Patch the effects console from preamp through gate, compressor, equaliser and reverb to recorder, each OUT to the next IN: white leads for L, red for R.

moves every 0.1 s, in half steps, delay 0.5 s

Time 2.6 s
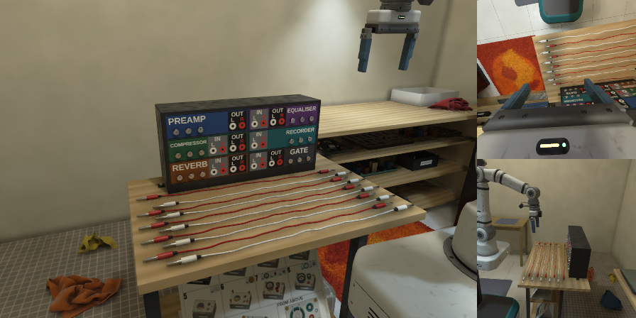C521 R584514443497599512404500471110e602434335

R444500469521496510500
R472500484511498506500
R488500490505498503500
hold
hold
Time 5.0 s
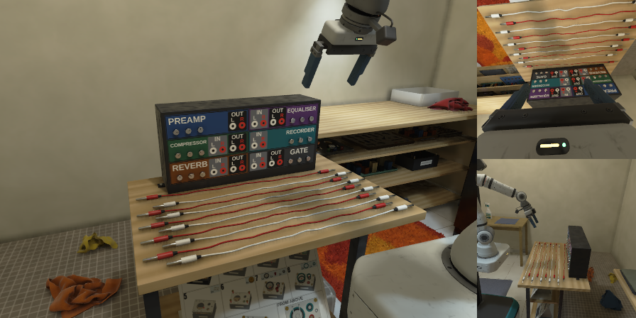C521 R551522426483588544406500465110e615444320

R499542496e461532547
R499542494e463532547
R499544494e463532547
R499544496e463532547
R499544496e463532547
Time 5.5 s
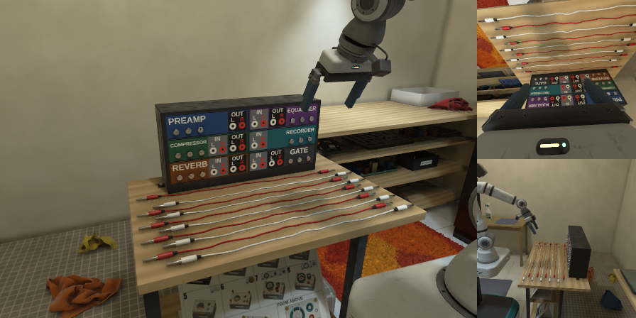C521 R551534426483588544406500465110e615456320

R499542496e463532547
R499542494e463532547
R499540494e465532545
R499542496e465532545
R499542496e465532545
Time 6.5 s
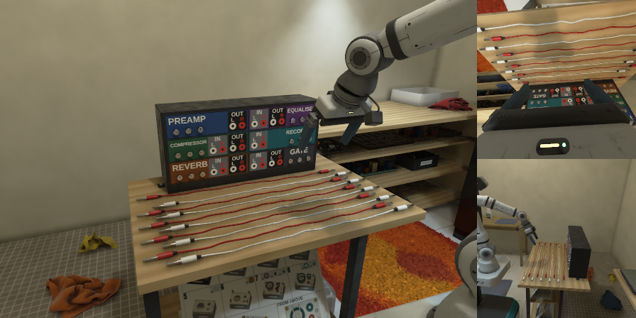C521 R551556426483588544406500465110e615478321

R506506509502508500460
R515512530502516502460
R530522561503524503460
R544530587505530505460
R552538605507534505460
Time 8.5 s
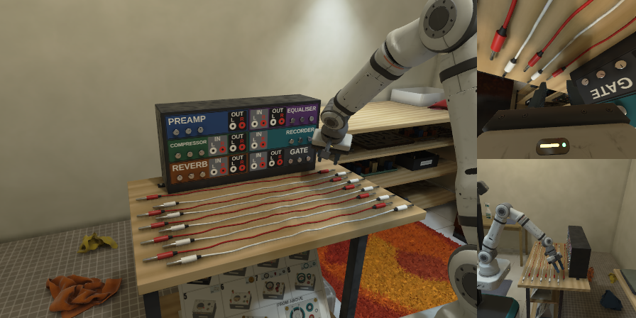C521 R577592494517581557409491540040e589490382

hold
hold
hold
R503502497
hold
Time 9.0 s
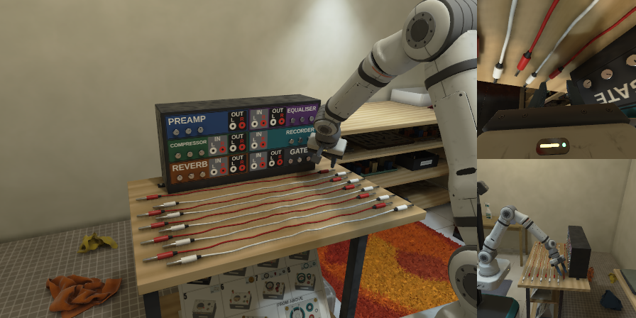C521 R576594497520580557411490545040e588492384

hold
R502502498
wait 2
R502502500502502500500
R502506502506508501500
R503510503508512500500
R503510503508514500500
R502510502506514501500
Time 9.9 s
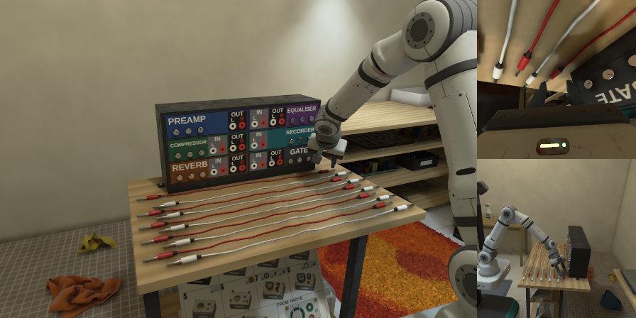C521 R577595497520580557411490545040e588492384

R502512500506514501500
R502512498506512499500
R502512498506508499500
R501512496
R501512496
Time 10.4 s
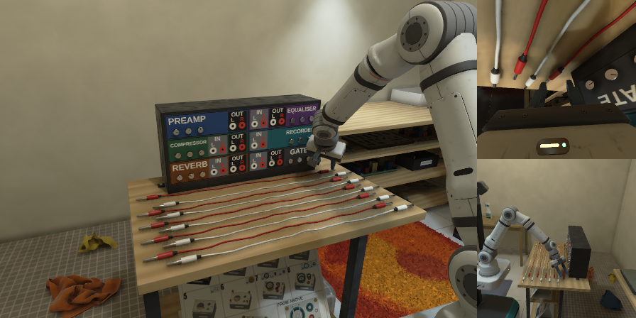C521 R577596498526577559416487553040e586493387

R502512498
R502514498
R502514498
R501512496
R501502496
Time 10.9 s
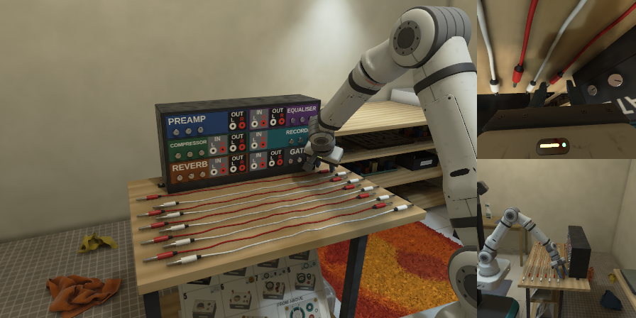C521 R577599498529574560419485557040e585494389

hold
hold
hold
hold
hold
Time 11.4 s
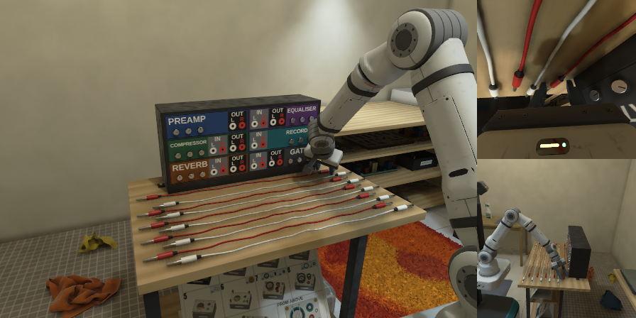C521 R577601498530574560419486557039e584495390

R499502494498500500500
R496502493498502500460
R496504493498502500500
R499506494
hold
R500506498
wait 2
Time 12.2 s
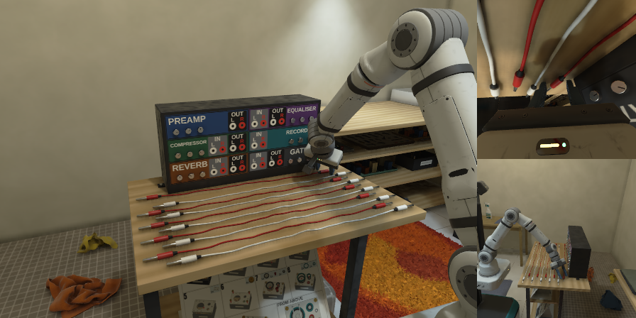C521 R577601498530575559420486558040e584495389

hold
R503494493
R505476487500496500500
R508444472500486498500
R512418450499474496500
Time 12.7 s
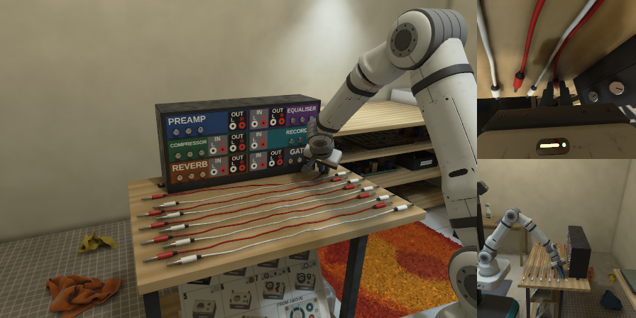C521 R577601498530575559420486558011e584495389

R510410426497466497500
R506416407497462495500
R493430393499460494500
R476444389499460494500
R445462399499460494500
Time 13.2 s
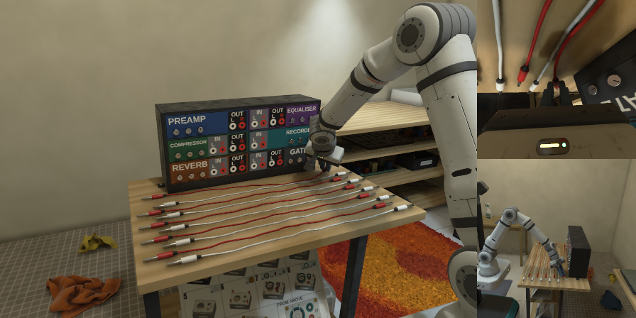C521 R578594494527575560416487553011e588489380

R415480420497458495500
R394512464499458494500
R387538506499458494500
R396560541499458494500
R415566551499458496500
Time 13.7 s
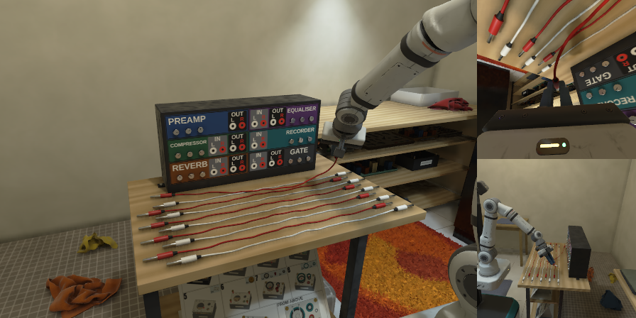C521 R575575470508575565403492522011e598480348

R440558546502464498500
R459548538502470498500
R471536529502478498500
R480526521502486498500
R486518509502492498500
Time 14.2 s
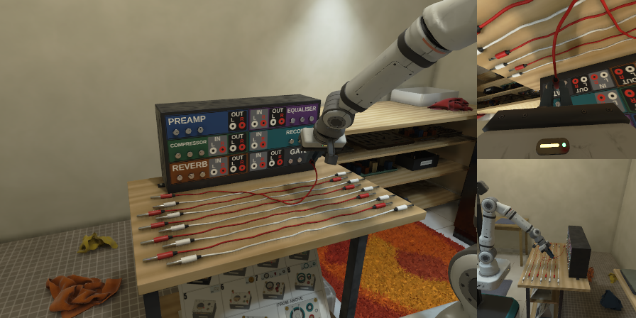C521 R551581469489576564401497486011e592482358

R492510502
hold
R495504495
hold
hold
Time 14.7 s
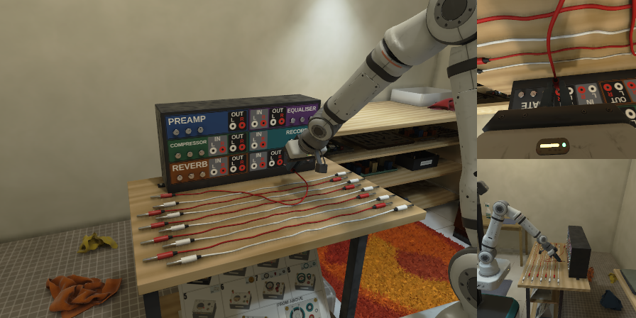C521 R542590478477576560406499465011e588486370

hold
R497504495
R496504499502500502500
R492504502504500501500
R493504504
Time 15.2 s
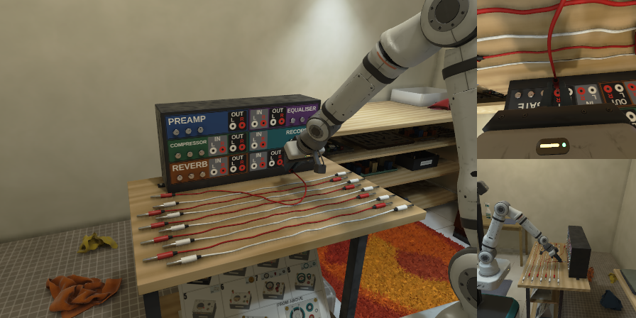C521 R542591479477576560406500465011e587486370

R491504504504502501500
R493506504
R493506504
R492506502
R492506502
R492506502
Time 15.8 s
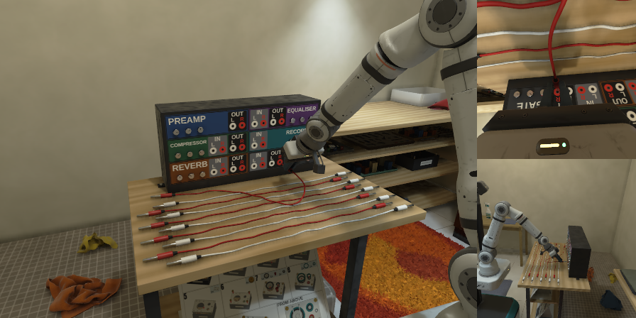C521 R541590480476575561407499464011e587486372

R492506502
R492506502502500500500
R492506502
R494506499
hold
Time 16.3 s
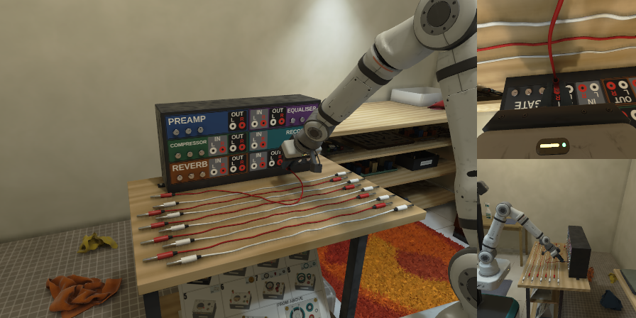C521 R540590483476575562406499465011e586487374

hold
R493506497
R491504506
R487504515
R484504522
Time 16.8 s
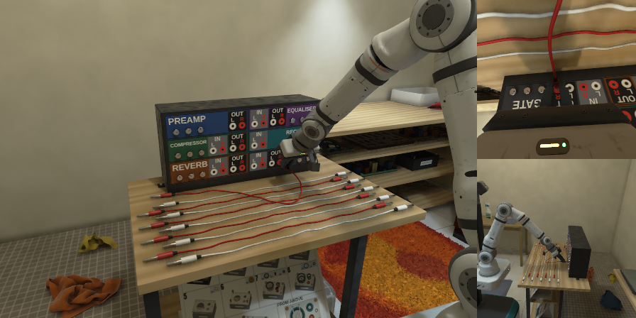C521 R540590485477575562406500465011e585488375

R485504524
R482504531
R481502535
R485502524
R487502517
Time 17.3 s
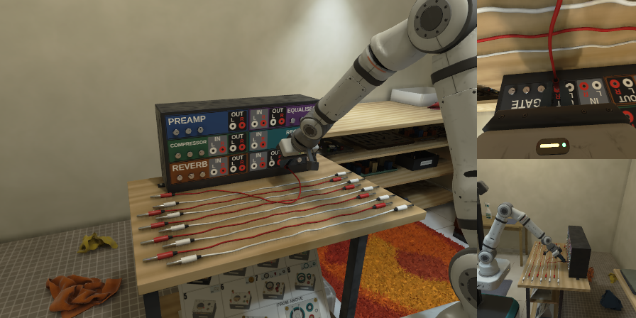C521 R539590487477575562406500465011e585489377

hold
hold
R487502517
R488502519
R488500519
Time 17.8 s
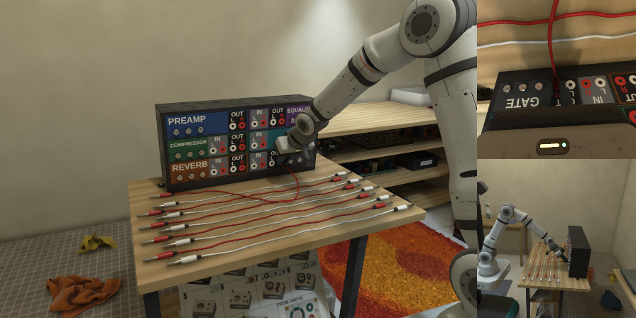C521 R537590490477576561406500465012e583490379

hold
hold
R491502506
R495502497507500503510
R495502495
hold
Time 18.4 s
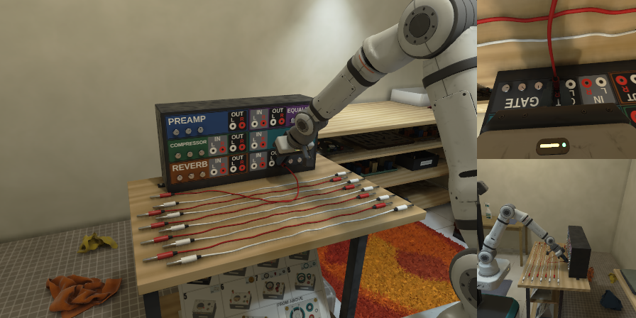C521 R537590491477576561406500465012e583490380

hold
R501504496500500500500
R508506482493500495500
R515512466484500491500
R515512456479500490500
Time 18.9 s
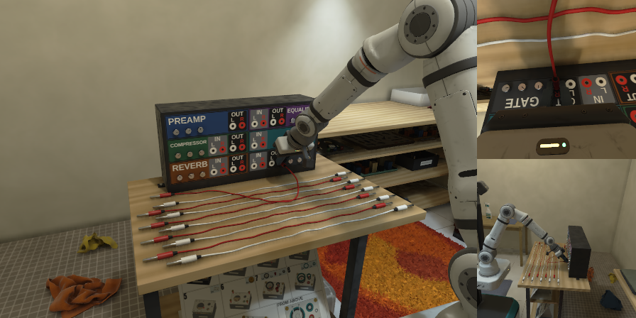C521 R537590491477574563406500465020e583490379

R511512459480500492500
R508508472487500495500
hold
hold
hold
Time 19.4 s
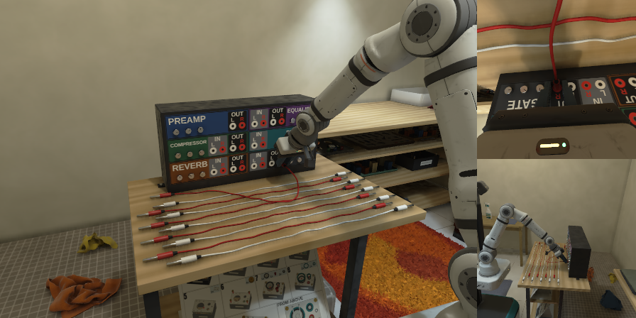C521 R539592487479579557406500465022e584489377

hold
R499500496498502500500
R500500498496502501478
R500500498
hold
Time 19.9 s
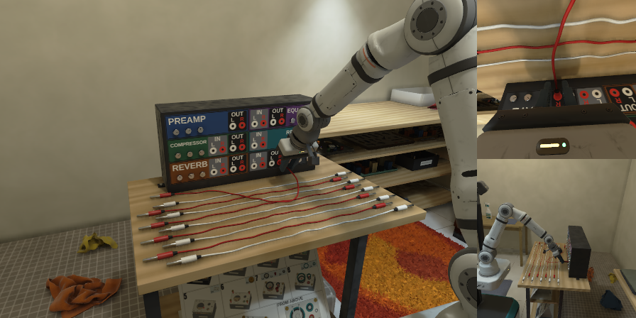C521 R540593483482584551406500465022e584489377

hold
hold
hold
hold
hold
hold
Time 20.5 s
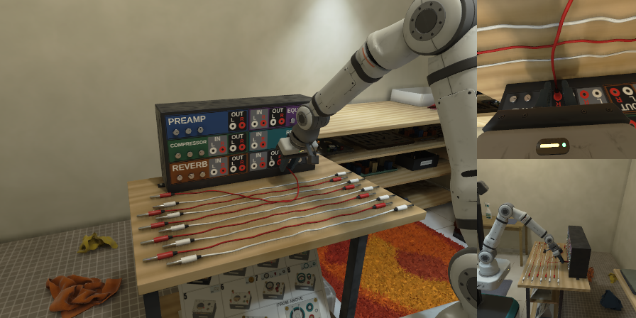C521 R540593483482585549406499466022e584489377

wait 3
R500500500
R498500502
R497500507
R494500511
R493500516
R492500520
